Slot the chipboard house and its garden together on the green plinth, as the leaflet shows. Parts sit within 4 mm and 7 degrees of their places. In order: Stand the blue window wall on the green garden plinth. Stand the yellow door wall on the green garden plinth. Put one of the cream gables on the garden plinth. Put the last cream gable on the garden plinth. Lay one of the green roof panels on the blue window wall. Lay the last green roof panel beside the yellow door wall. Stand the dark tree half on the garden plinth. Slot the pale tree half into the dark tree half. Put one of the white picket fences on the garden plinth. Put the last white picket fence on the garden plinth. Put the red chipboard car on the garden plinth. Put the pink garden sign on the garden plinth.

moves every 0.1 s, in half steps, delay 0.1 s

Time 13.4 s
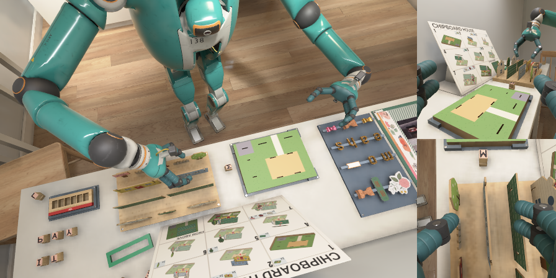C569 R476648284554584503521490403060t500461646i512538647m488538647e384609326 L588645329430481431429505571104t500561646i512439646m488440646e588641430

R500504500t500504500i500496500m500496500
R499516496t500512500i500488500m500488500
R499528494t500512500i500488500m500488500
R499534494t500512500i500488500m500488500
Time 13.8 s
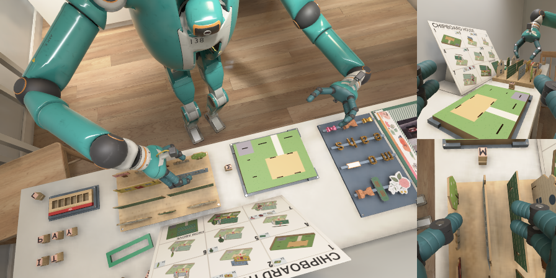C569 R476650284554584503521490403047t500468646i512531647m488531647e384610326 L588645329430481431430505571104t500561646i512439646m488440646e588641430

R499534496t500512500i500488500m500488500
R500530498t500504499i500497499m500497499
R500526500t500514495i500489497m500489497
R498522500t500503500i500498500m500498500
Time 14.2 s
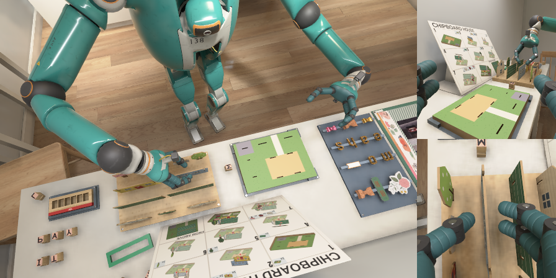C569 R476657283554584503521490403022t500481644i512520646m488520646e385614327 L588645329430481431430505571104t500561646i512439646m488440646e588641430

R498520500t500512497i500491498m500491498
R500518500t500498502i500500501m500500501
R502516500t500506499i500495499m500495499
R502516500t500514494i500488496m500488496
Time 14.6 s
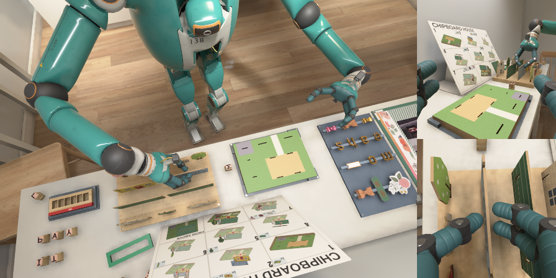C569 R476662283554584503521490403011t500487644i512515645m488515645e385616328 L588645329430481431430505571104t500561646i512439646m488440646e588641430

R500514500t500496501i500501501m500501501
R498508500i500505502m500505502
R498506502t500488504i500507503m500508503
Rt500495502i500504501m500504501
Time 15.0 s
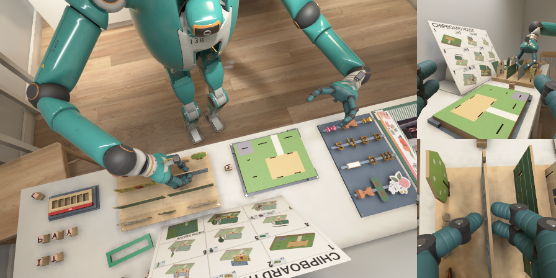C569 R476664283554584503521490403014t500484645i512515646m488515646e385617328 L588645329430481431430505571104t500561646i512439646m488440646e588641430

Rt500499501
Ri500500499
Ri500499500
Rt500504500i500496500m500496500
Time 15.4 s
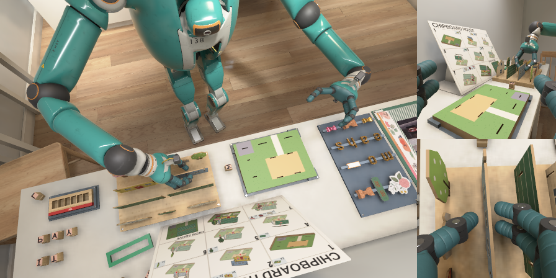C569 R476664283554584503521490403017t500483646i512516646m488517646e385617328 L588645329430481431430505571104t500561646i512439646m488440646e588641430

R500502498t500505500m500495500
R502504498t500505500i500496500
Rt500505500i500495500m500495500
Rt500505500m500495500
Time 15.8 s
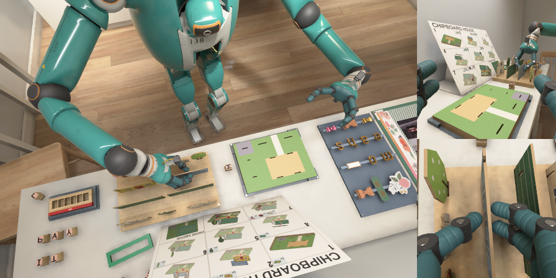C569 R476664283554584503521490403007t500488646i512512646m488512647e386617328 L588645329430481431430505571104t500561646i512439646m488440646e588641430

Rt500505500i500495500m500495500
Rt500505500i500495500m500495500
Rt500501500i500499500m500499500
R500498500t500507497i500496498m500495498
R500488500t500513493i500491495m500490495
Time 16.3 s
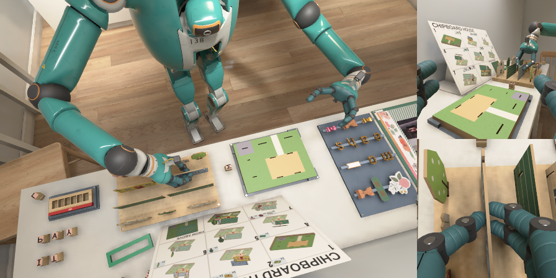C569 R476664283554584503521490403000t500491646i512509647m488508647e386617328 L588645329430481431430505571104t500561646i512439646m488440646e588641430

R500474500t500518490i500487493m500487493
R500458500i500488494
R502444498i500487494m500487494
R506426499
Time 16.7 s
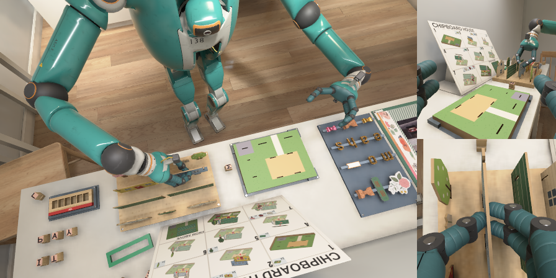C569 R476657283554584503521490403000t500493645i512508646m488507646e385613327 L588645329430481431430505571104t500561646i512439646m488440646e588641430

R516420499
R549442501
R581472501
R600496501
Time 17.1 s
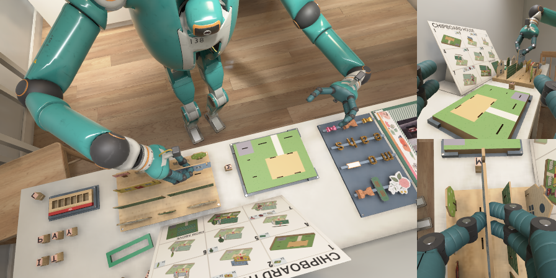C569 R483643283554584503521490403000t500493645i512508646m488507646e393610321 L588645329430481431430505571104t500561646i512439646m488440646e588641430

R602506499
R602512501
R600512501
R600512501
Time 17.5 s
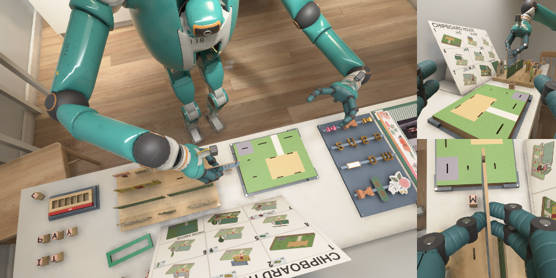C569 R503644283554584503521490403000t500493645i512508646m488507646e407613316 L588645329430481431430505571104t500561646i512439646m488440646e588641430

R602512501
R602512501
R600510501
R600510501
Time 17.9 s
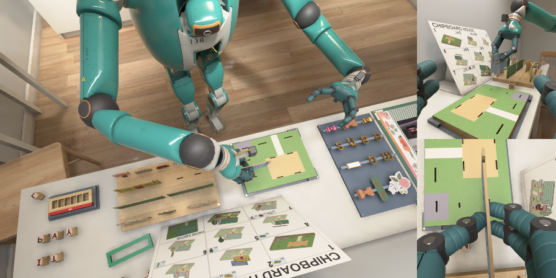C569 R528647283554584504521490403000t500493645i512508646m488507646e433614314 L588645329430481431430505571104t500561646i512439646m488440646e588641430

R602512501
R602512501
R598514501
R584522500
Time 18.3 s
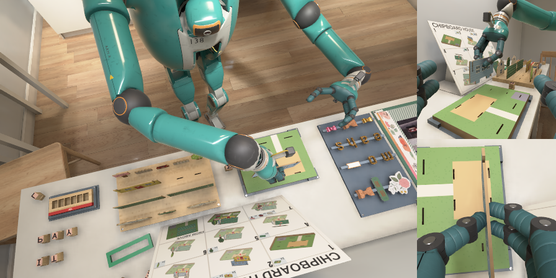C569 R548649284554584504521491403000t500493645i512508646m488507646e450612316 L588645329430481431430505571104t500561646i512439646m488440646e588641430

R565532500
R537534499
R515528499
R502516498
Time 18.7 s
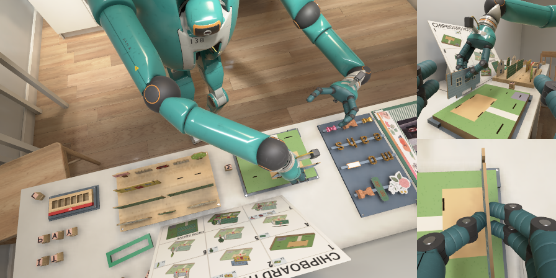C569 R562656284554584503521490403000t500493645i512508646m488507646e468609323 L588645329430481431430505571104t500561646i512439646m488440646e588641430

hold
hold
hold
R500504500
R500508500
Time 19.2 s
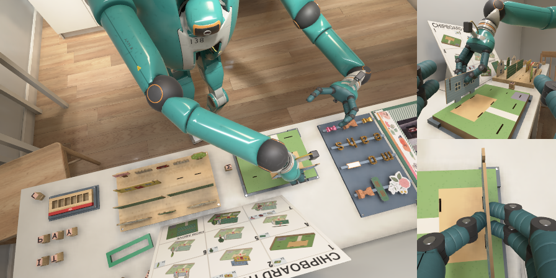C569 R563657284554584503521490403000t500493645i512508646m488507646e468609323 L588645329430481431430505571104t500561646i512439646m488440646e588641430

R500510500502500500500
R500510500
R500508500502500502500
R500510500
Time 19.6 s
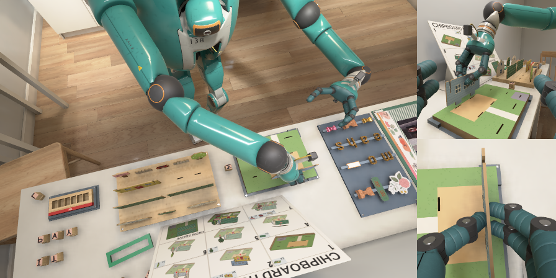C569 R563659284554584504521491403000t500493645i512508646m488507646e469610323 L588645329430481431430505571104t500561646i512439646m488440646e588641430

R502510500
R500512500
R500510500
R500510500
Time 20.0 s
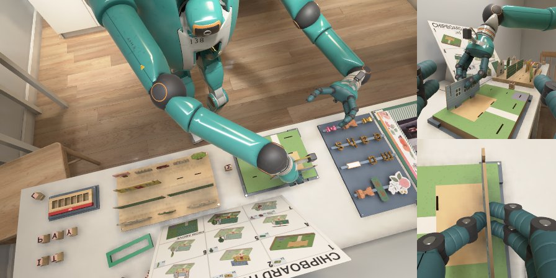C569 R563662284553585504521492403000t500493645i512508646m488507646e470610324 L588645329430481431430505571104t500561646i512439646m488440646e588641430

R500510500
R500510500
R500506500
hold
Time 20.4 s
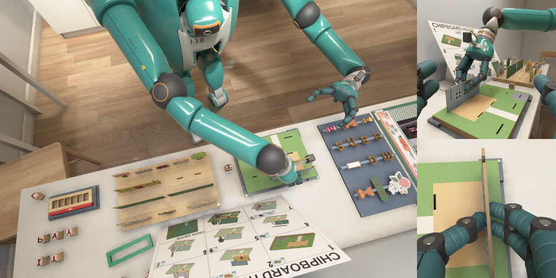C569 R563664284553585504521492403000t500493645i512508646m488507646e471610325 L588645329430481431430505571104t500561646i512439646m488440646e588641430

hold
Rt500508496i500494497m500493497
R500500500t500499500i500499500m500499500
Rt500499500i500501500m500502500
Rt500498500i500503500m500503500
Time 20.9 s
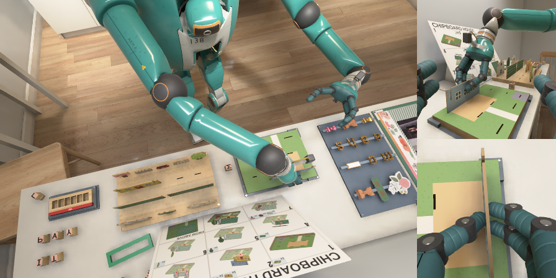C569 R563664284553585504521492403000t500491646i512509646m488509647e471610325 L588645329430481431430505571104t500561646i512439646m488440646e588641430

R500500500t500497500i500504500m500504500
R500496500t500492500i500507500m500507500
R500480500m500505500
R498462500i500503500
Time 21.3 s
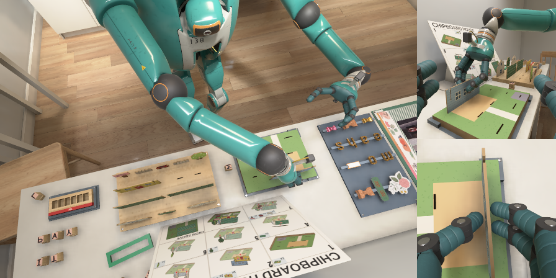C569 R563663284553585504521492403010t500486646i512514646m488513646e471610325 L588645329430481431430505571104t500561646i512439646m488440646e588641430

R488452498i500501500e472484478
R470452496m500501500e455490471
R436470494e421512466
R406488492e394528467
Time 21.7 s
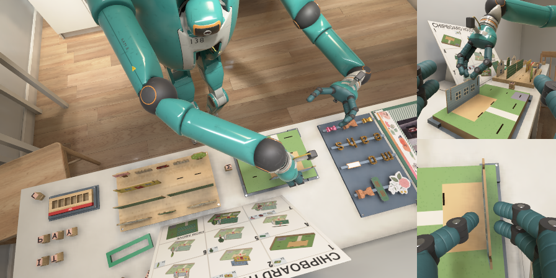C569 R555653283553585504521491403016t500483645i512516646m488516646e460609318 L589645329430481431430505571104t500561646i512439646m488440646e588641430

R392500491e387530474
R392498491
R393498494
R393498494500500502500
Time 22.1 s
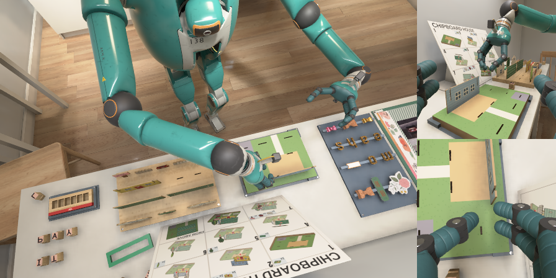C569 R534653281553585504521491403016t500483645i512516646m488516646e441614315 L588645329430481431430505571104t500561646i512439646m488440646e588641430

R394498492
R394500490
R392500489
R394498492
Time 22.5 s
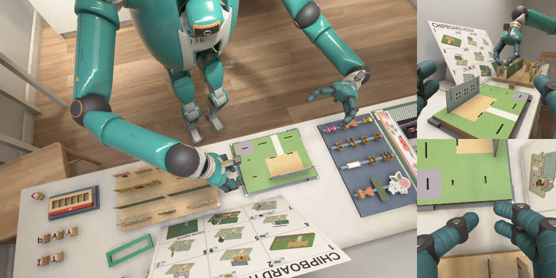C569 R508653279552585503521491403016t500483645i512516646m488516646e414616316 L588645329430481431430505571104t500561646i512439646m488440646e588641430

R394498492500498502500
R394500490e416480523
R394500490
R394498492500500500500
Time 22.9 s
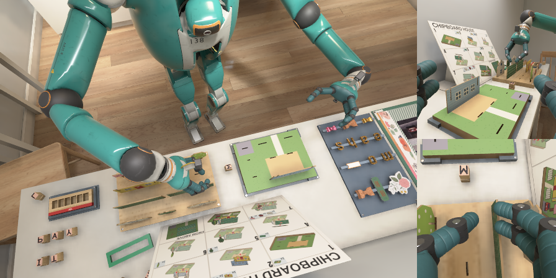C569 R487652277552586503521490403016t500483645i512516646m488516646e399613319 L588645329430481431430505571104t500561646i512439646m488440646e588641430

R394500492
R392498491
R392500489500500502500
R394500490
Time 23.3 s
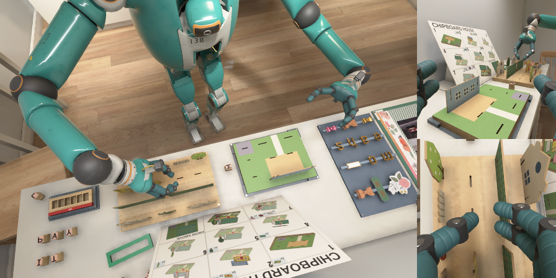C569 R460652275552586503521490403016t500483645i512516646m488516646e379607329 L588645329430481431430505571104t500561646i512439646m488440646e588641430

R396500492
R400502493500500502500
R418516492
R442530493
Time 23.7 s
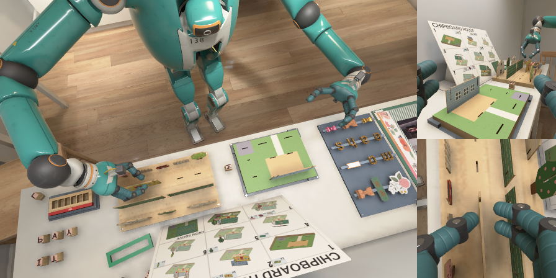C569 R441653273551586502521490403016t500483645i512516646m488516646e371603334 L588645329430481431430505571104t500561646i512439646m488440646e588641430

R470538496
R490538500
R500534502
R502528500
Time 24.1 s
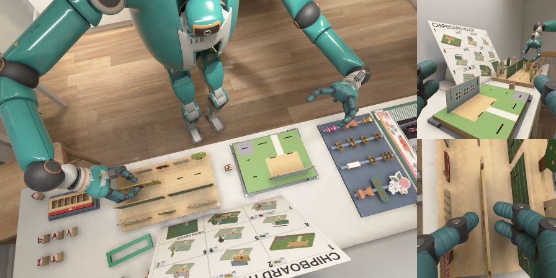C569 R435661273551586503521490403016t500483645i512516646m488516646e369606337 L588645329430481431430505571104t500561646i512439646m488440646e588641430

R500516500
hold
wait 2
R502500500t500505500i500496500m500495500
R502502500
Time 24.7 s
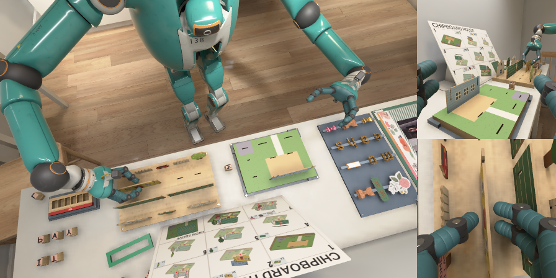C569 R435663273551586503521490403016t500483645i512516646m488516646e370607337 L588645329430481431430505571104t500561646i512439646m488440646e588641430

Rt500505500i500496500m500495500
Rt500505500i500496500m500495500
Rt500505500i500496500m500495500
Rt500505500i500496500m500495500
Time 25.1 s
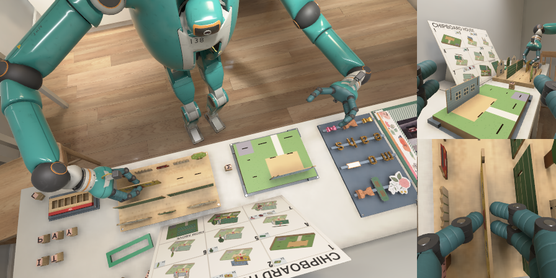C569 R435664273551586502521490403005t500489646i512511646m488511647e370607337 L588645329430481431430505571104t500561646i512439646m488440646e588641430

Rt500505500i500496500m500495500
R500498500t500502499i500499500m500499499
R500486500t500507496i500495498m500494497
R502472498t500513492i500490495m500489494
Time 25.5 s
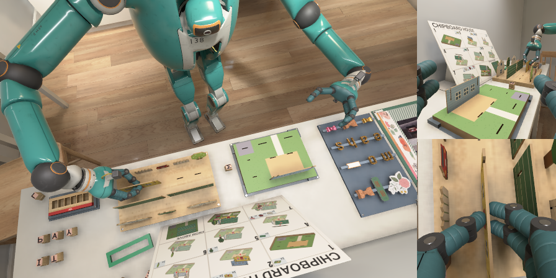C569 R435663273551586503521490403000t500491646i512509647m488508647e369607337 L588645329430481431430505571104t500561646i512439646m488440646e588641430

R506456499t500517491i500487494m500486494e494472497
R518446503m500487494
R549452511
R580468518
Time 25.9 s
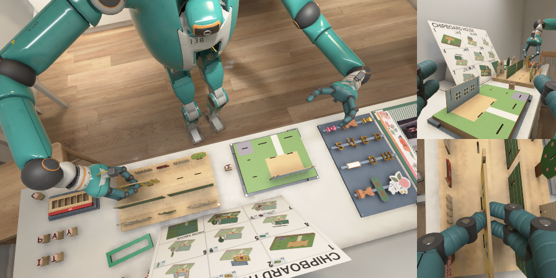C569 R438653273551586502521490403000t500493645i512508646m488507646e370602336 L588645329430481431430505571104t500561646i512439646m488440646e588641430

R598486521
R601496524
R603500524
R603500524500500498500
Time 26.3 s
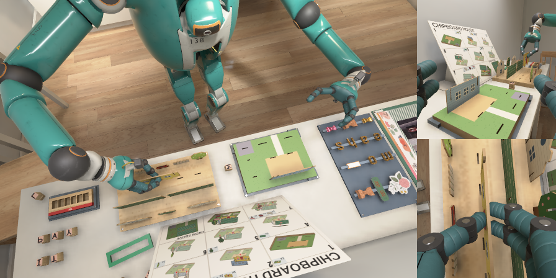C569 R457650278550586502521490403000t500493645i512508646m488507646e375605331 L588645329430481431430505571104t500561646i512439646m488440646e588641430

R603500524
R603498524
R604498522
R601500524
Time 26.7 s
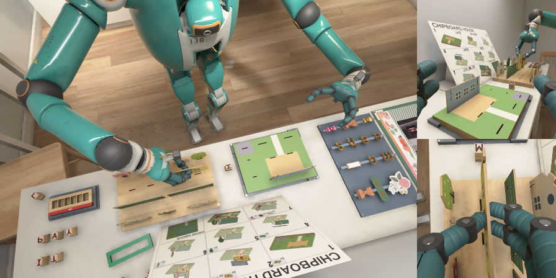C569 R482650284551586502521490403000t500493645i512508646m488507646e392612322 L588645329430481431430505571104t500561646i512439646m488440646e588641430

R601502524
R601500524
R603498524
R604500522
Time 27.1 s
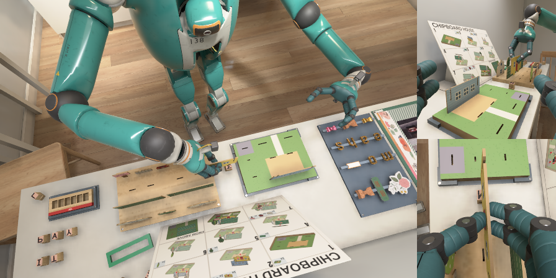C569 R502650288551586502521490403000t500493645i512508646m488507646e405615318 L588645329430481431430505571104t500561646i512439646m488440646e588641430

R604500522
R601500524
R601500524e591494495
R601500524
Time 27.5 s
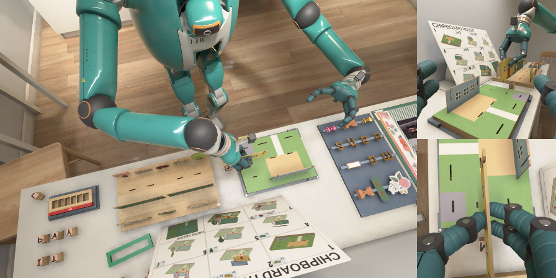C569 R528650294551586502521490403000t500493645i512508646m488507646e431616314 L588645329430481431430505571104t500561646i512439646m488440646e588641430

R603498524
R601502524
R590512519
R572524516
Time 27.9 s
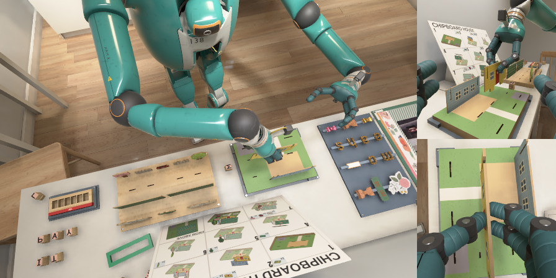C569 R548650299551586502521490403000t500493645i512508646m488507646e447614316 L588645329430481431430505571104t500561646i512439646m488440646e588641430

R543530510
R516526503
R502516498
hold
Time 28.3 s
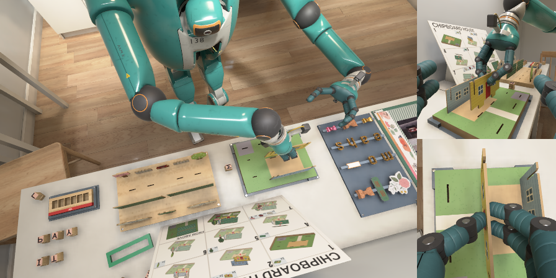C569 R558656301551586502521490403000t500493645i512508646m488507646e457615320 L588645329430481431430505571104t500561646i512439646m488440646e588641430

hold
hold
R500502502
R500508502
R500510500498500500500
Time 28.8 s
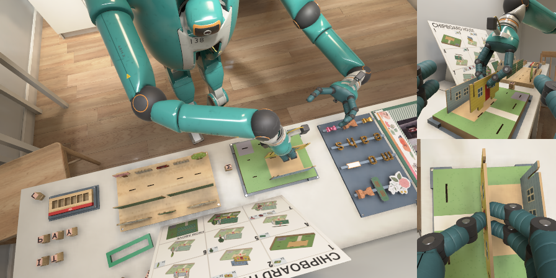C569 R558657301551586502521490403000t500493645i512508646m488507646e457616320 L588645329430481431430505571104t500561646i512439646m488440646e588641430

R500512500
R500510500
R502510500498498500500
R502510500
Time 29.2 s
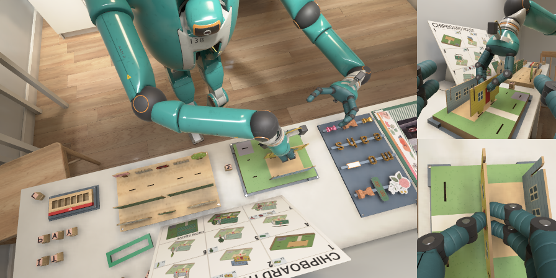C569 R558659301551586501521489403000t500493645i512508646m488507646e456617320 L588645329430481431430505571104t500561646i512439646m488440646e588641430

R500512500t500515493i500487494
R498512500
R500510500
R500510500
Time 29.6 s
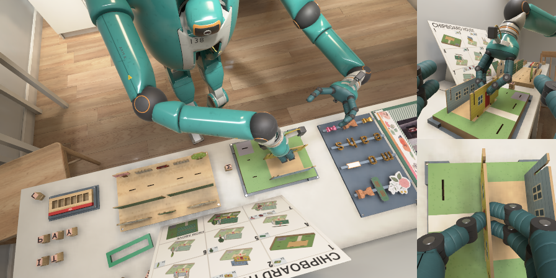C569 R558662301551586501522488403000t500493645i512508646m488507646e456618321 L588645329430481431430505571104t500561646i512439646m488440646e588641430

R500510500
R500508500
hold
hold
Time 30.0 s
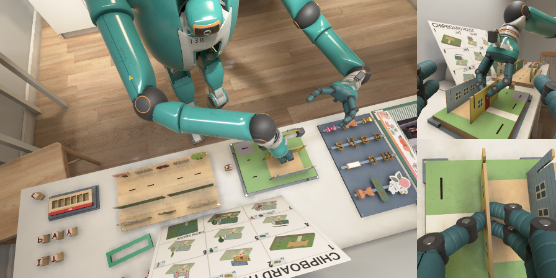C569 R559664301551586501522488403000t500493645i512508646m488507646e457619322 L588645329430481431430505571104t500561646i512439646m488440646e588641430

Rt500511495i500490496m500490496
R500500500t500504499i500497499m500497499
Rt500499500i500501500m500501500
Rt500498500i500502500m500502500
Rt500497500i500503500m500503500
R500498500t500496500i500504500m500504500
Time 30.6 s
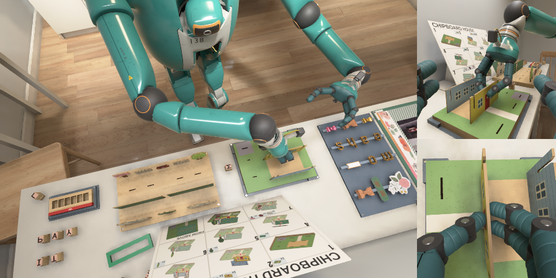C569 R559663301551586501522488403001t500491646i512510647m488509647e457619322 L588645329430481431430505571104t500561646i512439646m488440646e588641430

R500482500t500492500i500507500m500506500
R496462497t500494500i500504500
R478454486500500498500
R456456473i500501500m500502500e456482475
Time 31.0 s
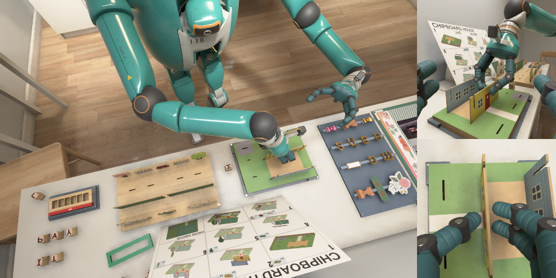C569 R558660301551586501522488403013t500484646i512515646m488514647e456618321 L588645329430481431430505571104t500561646i512439646m488440646e588641430

R433468458503500496500e434490475
R414482449503500494500e420500481
R407490445503500494500e417502488
R409490446501500494500e420500491
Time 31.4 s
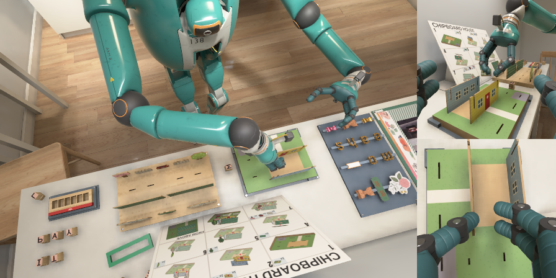C569 R542652291554584502521489403016t500483646i512516646m488516647e438616315 L588645329430481431429505571104t500561646i512439646m488440646e588641430

R409490446501500496500
R409492446503500496500
R409488446503500496500
R409490446503500496500
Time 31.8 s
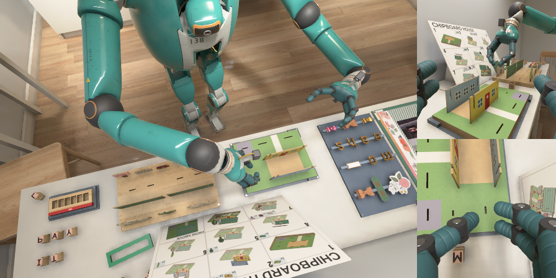C569 R522650279557582503521489403016t500483646i512516647m488516647e422615314 L588645329430481431430505571104t500561646i512439646m488440646e588641430

R409490446501500494500
R409492446501500494500
R411492446503500496500
R416496449503500496500
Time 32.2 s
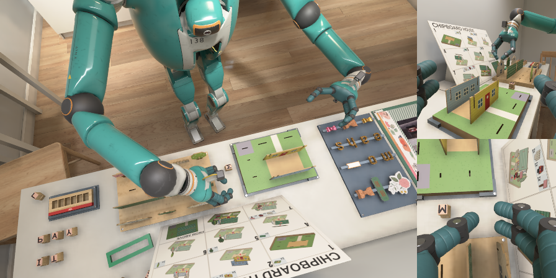C569 R501647267560580504520490403016t500483646i512516647m488516647e411613315 L588645329430481431430505571104t500561646i512439646m488440646e588641430

R435512459
R454530473500502498500
R478538488
R493538497
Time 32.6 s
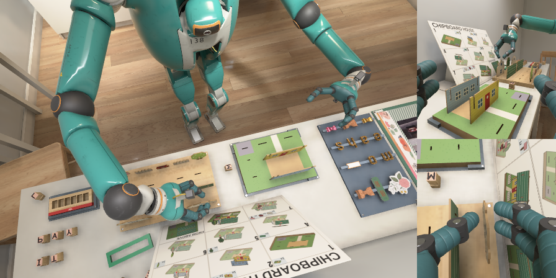C569 R488651259562578505520491402016t500483646i512516647m488516647e408614317 L588645329430481431430505571104t500561646i512439646m488440646e588641430

R500534500
R502528500
R502514500
hold
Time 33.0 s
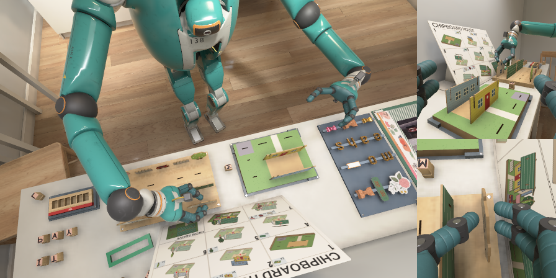C569 R488657259562578505520491402016t500483646i512516647m488516647e408617318 L588645329430481431430505571104t500561646i512439646m488440646e588641430

R500500500
hold
Rt500505500i500496500m500495500
R500502500i500495500
R498502500t500505500m500495500
R498502500t500505500i500495500m500494500
